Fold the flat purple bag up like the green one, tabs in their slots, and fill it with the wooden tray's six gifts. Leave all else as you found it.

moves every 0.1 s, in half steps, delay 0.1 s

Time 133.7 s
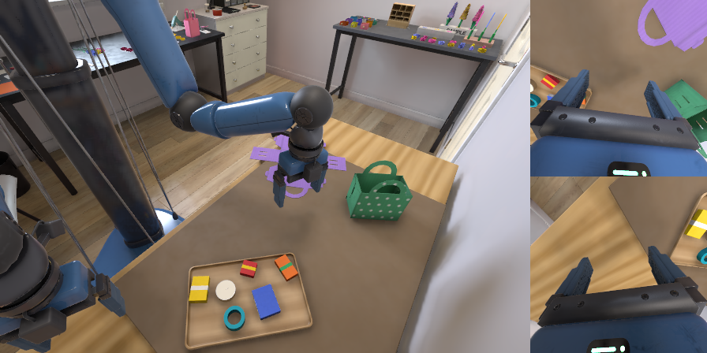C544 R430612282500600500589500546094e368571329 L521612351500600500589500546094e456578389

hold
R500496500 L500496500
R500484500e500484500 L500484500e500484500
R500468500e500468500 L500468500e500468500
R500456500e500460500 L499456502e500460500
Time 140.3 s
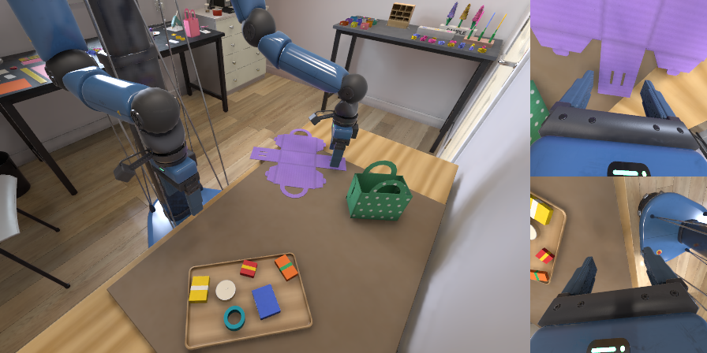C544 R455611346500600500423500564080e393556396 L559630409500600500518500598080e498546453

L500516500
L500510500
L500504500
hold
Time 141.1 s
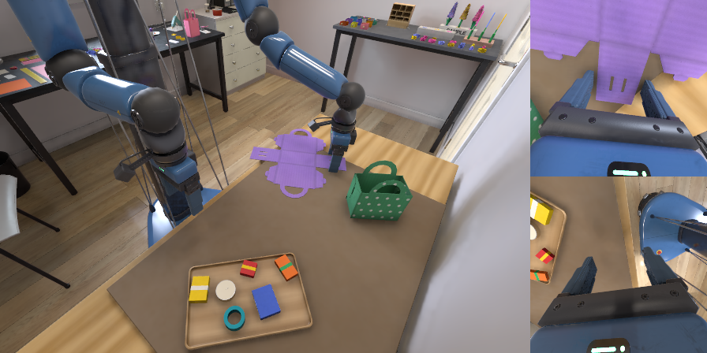C544 R455611346500600500423500564080e393556396 L560635409500600500518500598080e499545451

hold
hold
hold
L501498502
L496494500500496500500
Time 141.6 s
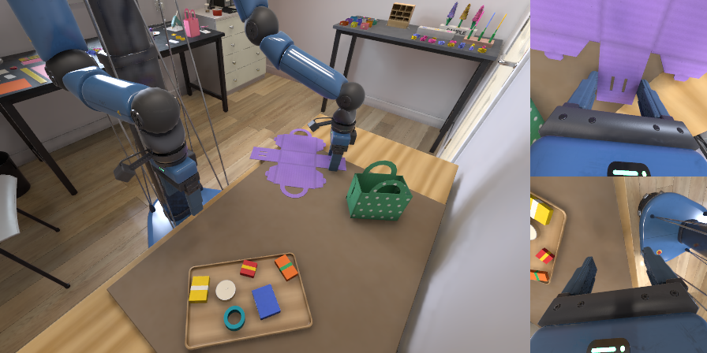C544 R455611346500600500423500564080e393556396 L559635409500600500519500598067e499545451

L469494490500474500500
L440496478500450500500
L424498471500436500500
L420498471500434500500
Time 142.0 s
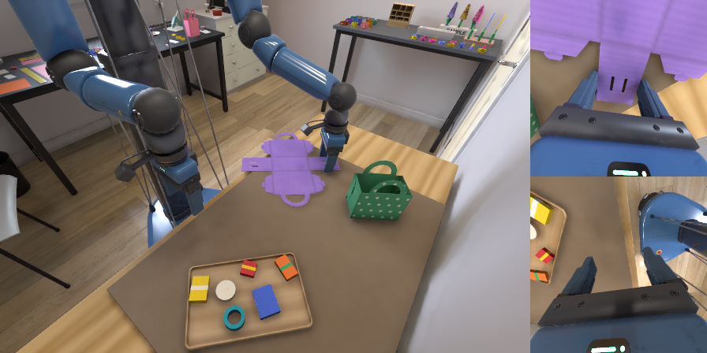C544 R455611346500600500423500564080e393556396 L551634406500600500493500600067e494548453

L420498471500434500500
L422500470500432500500
L424500471498432501500
L428500474502436499500
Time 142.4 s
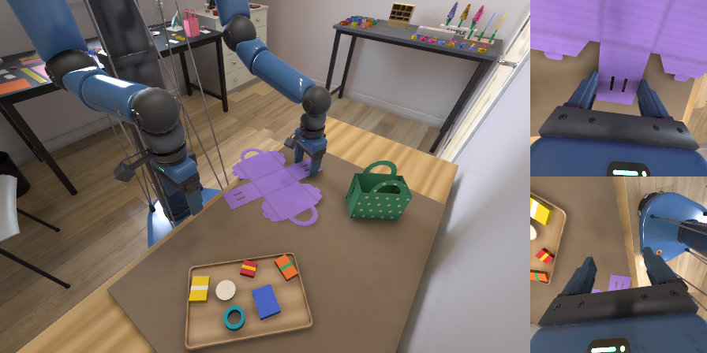C544 R455611346500600500423500564080e393556396 L533634399501600500445500583067e483551456

L446492482515456485500
L471482489528478473500
L488478491537492468500
L495476491541498466500
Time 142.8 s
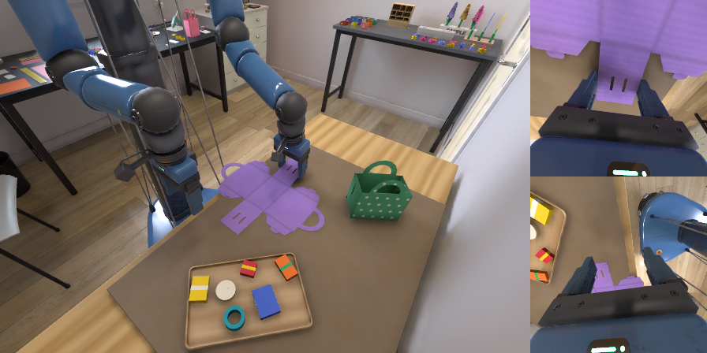C544 R455611346500600500423500564080e393556396 L523631396513598516424500565067e478552455

L496476493541500466500
L493476492539500467500
L492480490538500470500
L492482490533500473513
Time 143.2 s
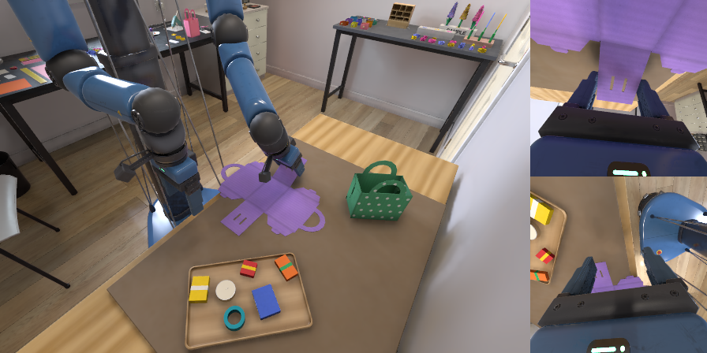C544 R455611346500600500423500564080e393556396 L522626394537582543424500564067e477547440

L494488494520500482500
L496496497
hold
hold
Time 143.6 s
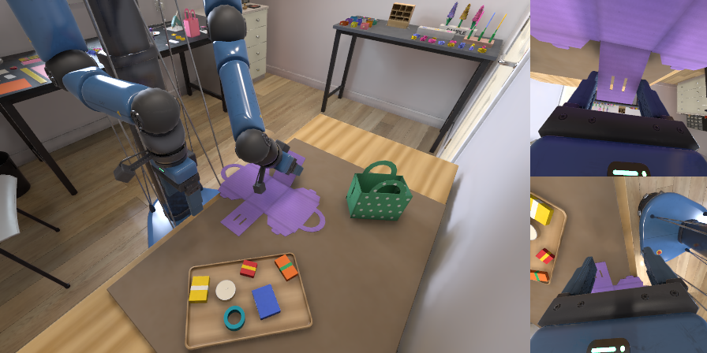C544 R455611345500600500423500564080e393556396 L521624392545572553424501564072e477540427

hold
L501500502499502503496
L504496503499514510500
L507492508495528516500
